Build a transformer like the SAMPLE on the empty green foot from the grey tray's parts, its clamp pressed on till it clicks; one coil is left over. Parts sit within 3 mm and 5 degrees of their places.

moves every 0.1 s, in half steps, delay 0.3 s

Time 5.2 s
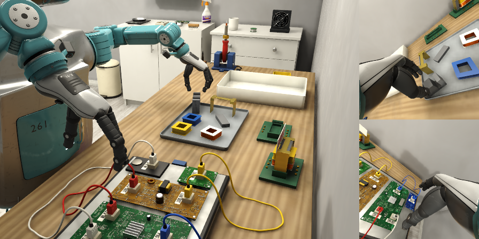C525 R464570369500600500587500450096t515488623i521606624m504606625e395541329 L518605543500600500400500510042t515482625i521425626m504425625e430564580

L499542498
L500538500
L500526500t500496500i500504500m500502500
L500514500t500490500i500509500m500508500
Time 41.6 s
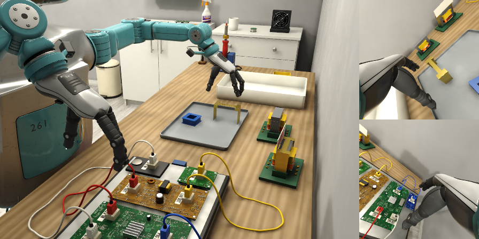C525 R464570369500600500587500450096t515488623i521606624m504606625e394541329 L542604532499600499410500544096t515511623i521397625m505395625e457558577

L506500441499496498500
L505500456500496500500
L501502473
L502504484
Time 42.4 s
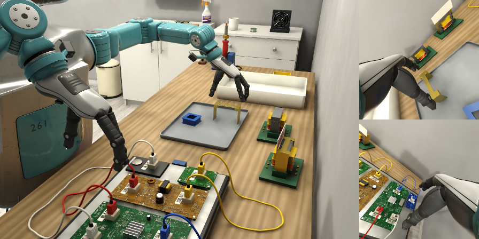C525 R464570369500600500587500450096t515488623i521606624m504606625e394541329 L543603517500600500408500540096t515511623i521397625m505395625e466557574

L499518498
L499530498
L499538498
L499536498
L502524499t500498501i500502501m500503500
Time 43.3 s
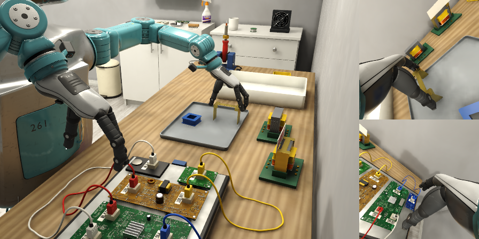C525 R464570369500600500587500450096t515488623i521606624m504606625e394541329 L543612516500600500408500540096t515511623i521397625m505395625e467557574

L500504500t501465504i499518504m500507501
Lt501454499i499530503m500514500
Li499532502m500514500
Lt502456497i499534500m500516499
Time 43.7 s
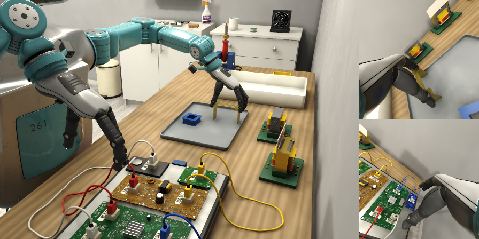C525 R464570369500600500587500450096t515488623i521606624m504606625e394541329 L543613516500600500408500540089t515506625i521402625m504400625e467557574

L500502500
L500490500
L500474500i500531500
L502446499
L502424499498498501500
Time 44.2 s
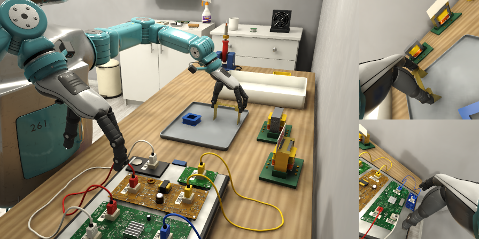C525 R464570369500600500587500450096t515488623i521606624m504606625e394541329 L543613516501600500408501540084t515502625i520403626m504402625e466557574

L502414499499496503500
L508418497501492502500
L517442489500482500500
L527468482500470500500
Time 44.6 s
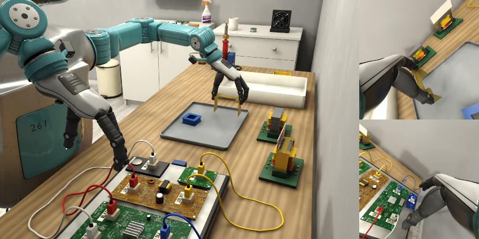C525 R464570369500600500587500450096t515488623i521606624m504606625e394541329 L543603516500600500408500540084t515502625i521404626m504402625e466557574

L535488477500458500500
L543496471500450500500
L547500469502446499500t504456498m500515500
L547500469502444499500
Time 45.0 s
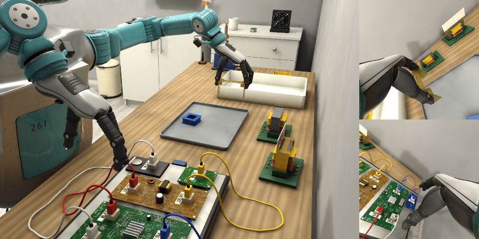C525 R464570369500600500587500450096t515488623i521606624m504606625e394541329 L547590514499600500404500527084t515502625i521403626m504402625e472556571

L547500469502444499500e569492438
L547500469502444499500e566492430
L547498469502444499500e561494426
L545502470500446500500
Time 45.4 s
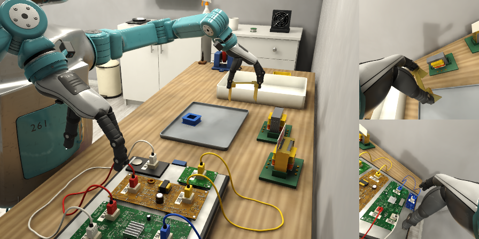C525 R465570369500600500587500450096t515488623i521606624m504606625e394541329 L556590508499600500401499489084t516502625i521403626m504403626e486556561

L547500469500446500500
L548500468502444499500
L547500469502446499500
L545500470502448499500
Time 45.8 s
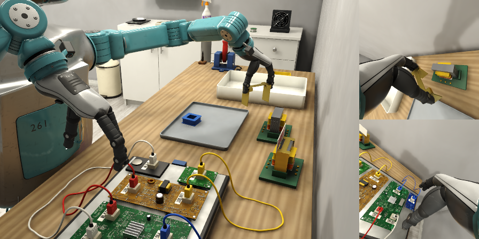C525 R464570369500600500587500450096t515488623i521606624m504606625e394541329 L565590502499600500411499454084t516502625i521403626m504403626e499555545

L538502475502454499500
L531502477502462499500
L522504486500474500500
L513508491500484500500t501457498
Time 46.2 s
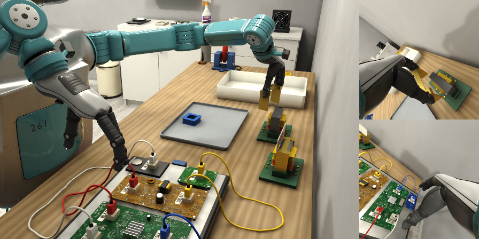C525 R465570369500600500587500450096t515488623i521606624m504606625e394541329 L576590495499600499441499420084t516502625i521403626m504403626e508554524

L508508497
L503508498501498497500
hold
hold
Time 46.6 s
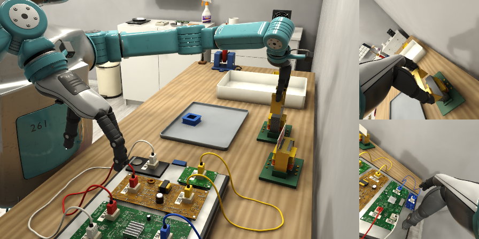C525 R465570369500600500587500450096t515488623i521606624m504606625e394541329 L581591491499600499459499409084t516502625i521403626m504403626e511553509

hold
L500500500
L501504502504498499500
L501508502
L500510500
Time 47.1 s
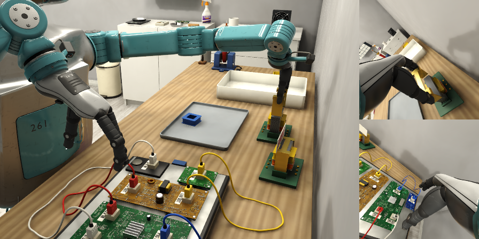C525 R465570369500600500587500450096t515488623i521606624m504606625e394541329 L581592491500600500460500408084t516502625i521403626m504403626e511554508

L500510500
L500510500
L499510498
L500512500
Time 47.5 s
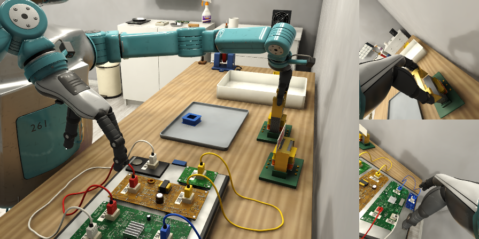C525 R465570369500600500587500450096t515488623i521606624m504606625e394541329 L582593491500600502461502408084t516502625i521403626m504403626e511554508

L500512500
L500512500
L500510500
L500510500
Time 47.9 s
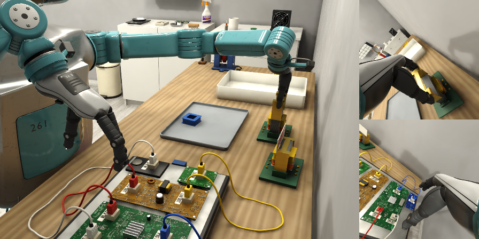C525 R465570369500600500587500450096t515488623i521606624m504606625e394541329 L581595491500600502461502408084t516502625i521403626m504403626e511556508

L500510500
L500512500e501498502
L500512500
L498510501
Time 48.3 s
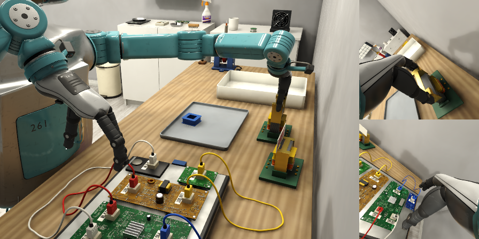C525 R465570369500600500587500450096t515488623i521606624m504606625e394541329 L582598491500600502461502408084t516502625i521403626m504403626e511557508

L498510501
L500510500
L500510500
L500512500
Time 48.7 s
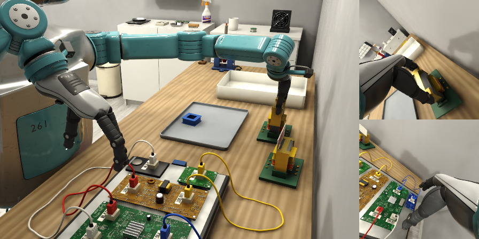C525 R465570369500600500587500450096t515488623i521606624m504606625e394541329 L581601491500600502461502408084t516502625i521403626m504403626e511557509

L500512500t502458498i499532500
L500510500
L500510500
L500510500
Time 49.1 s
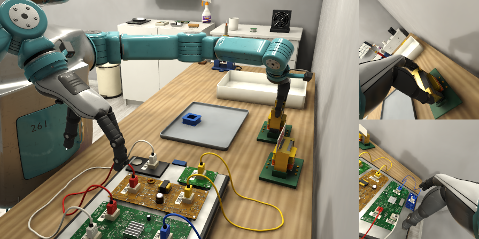C525 R465570369500600500587500450096t515488623i521606624m504606625e394541329 L581603491500600502461502408084t516502625i521403626m504403626e511559509

L500512500
L500512500
L500510500
L500510500
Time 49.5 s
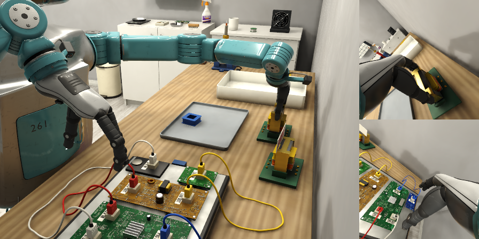C525 R465570369500600500587500450096t515488623i521606624m504606625e394541329 L581606491500600502461502408084t516502625i521403626m504403626e511560509

L500512500
L500512500
L500516500
L500520500
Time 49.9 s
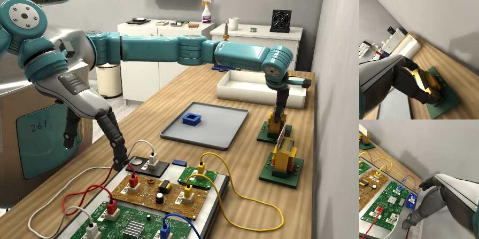C525 R464570369500600500587500450096t515488623i521606624m504606625e394541329 L581608491500600502461502408084t516502625i521403626m504403626e511561509

L500526500
L500530500
L500534500t502454497i499529500m500514499
L500536500
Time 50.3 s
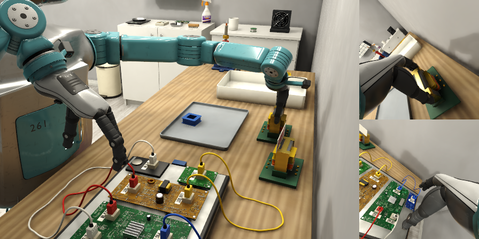C525 R464570369500600500587500450096t515488623i521606624m504606625e394541329 L581608491501600502461502408084t516502625i521403626m504403626e511561509

L504504499500500500500
R506502501 L501502502499500503500
hold
hold
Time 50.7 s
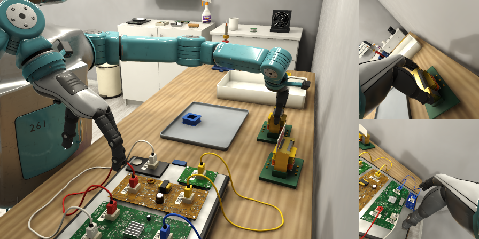C525 R464570369500600500587500450096t515488623i521606624m504606625e394541329 L581609491502600502461502408084t515502625i521403626m504403625e511562509

hold
hold
L499500503
L499496503499500503500
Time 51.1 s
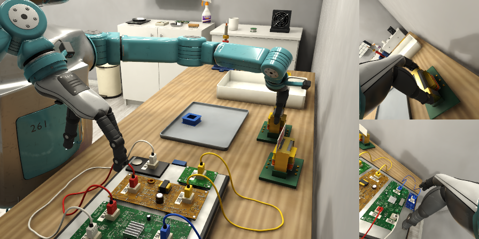C525 R464570369500600500587500450096t515488623i521606624m504606625e395541329 L581609491501600502461502408084t515502625i521403626m504403625e511562509

L501494502
hold
hold
L499498503t501465500i499522502m500510501
Lt500488501i500507501m500504500
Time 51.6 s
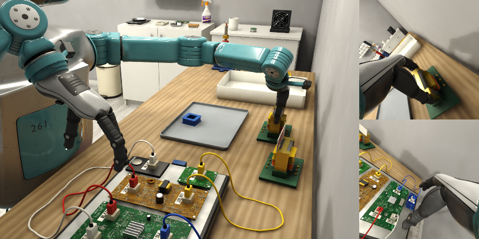C525 R465570369500600500587500450096t515488623i521606624m504606625e395541329 L581609491500600502461502408084t515502625i521403626m504403625e511561509

Lt500501500i500499500m500499500
L501496502t500501500i500499500m500499500
L500494500t500501500i500498500m500498500
L500492500t500500501i500498500m500497500
L500482500500500500500t500503499i500495499m500493500
L500468500t500505499m500494500
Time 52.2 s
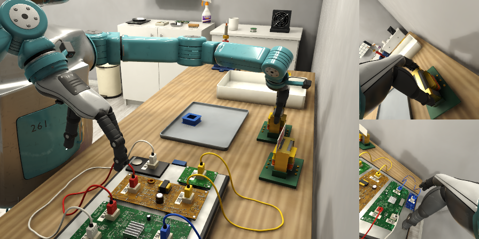C525 R465570369500600500587500450096t515488623i521606624m504606625e395541329 L581608491500600502461502408089t515506625i521401626m504401625e511561509

L498444501t500505498
L494426499t500503500m500499500
L475420495i500499500
L456426491e497464528
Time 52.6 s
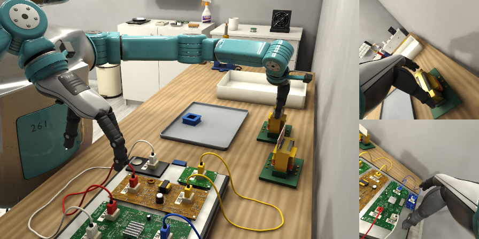C525 R465570369500600500587500450096t515488623i521606624m504606625e395541329 L581604491500600502461502408096t515509624i521397625m504395625e511560509

L441440486500500500500e490448543
L432456485e484432544
L441474491e486446533
L459486496e489460519
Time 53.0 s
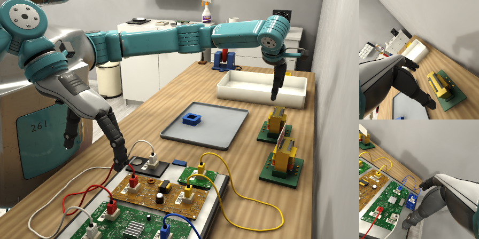C525 R465570369500600500587500450096t515488623i521606624m504606625e395541329 L575587490501600502461502408096t515511623i521395624m504394625e511553512

L482496498
L494498499
hold
hold
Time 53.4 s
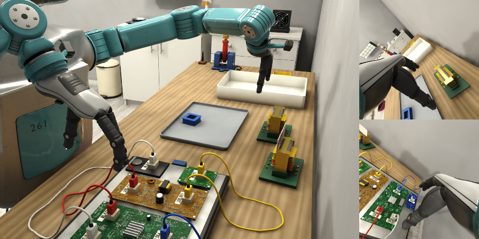C525 R464570369500600500587500450096t515488623i521606624m504606625e394541329 L565581488501600502461502408096t515511623i521395624m504394625e508541519

hold
hold
hold
hold
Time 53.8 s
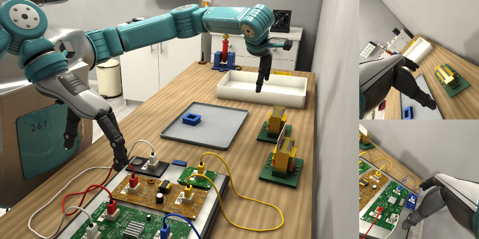C525 R464570369500600500587500450096t515488623i521606624m504606625e394541329 L564581488500600502461502408096t515511623i521395624m504394625e508540520

hold
hold
hold
hold
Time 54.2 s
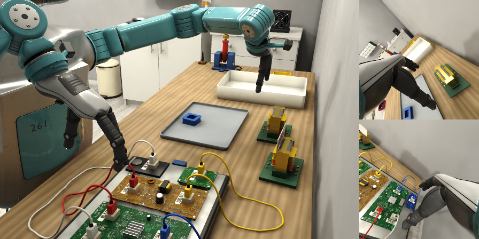C525 R464570369500600500587500450096t515488623i521606624m504606625e394541329 L564581488500600502461502408096t515511623i521395624m504394625e508540520

done
